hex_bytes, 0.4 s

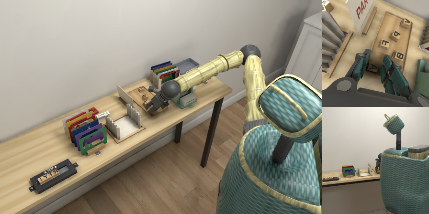R 18 1134 1228, -36 86 37, 72 0 70, 37. Base. Camera 1179, 4 68 73, 100 -6 0

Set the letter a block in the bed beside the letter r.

7F88048067F78197FDCD1800800800
